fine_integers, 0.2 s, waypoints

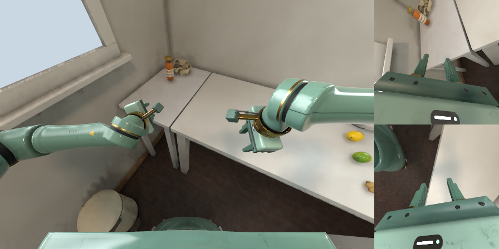R 384 -187 181, 24 0 -97, 97 1 24, 50. L 534 156 162, 87 0 -50, -47 -34 -81, 40. Base. Head 0 52. Camera 177 0 528, 61 0 -79, 0 -100 0
38418,-18652,18060,20785,21005,2536,5007,53378,15564,16205,-18983,13301,-10969,3998,0,0,0,15,9077

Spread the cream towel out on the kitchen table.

38400,-18657,18069,20782,21002,2536,5007,53352,15561,16224,-18977,13301,-10976,3998,2120,615,-722,15,9075
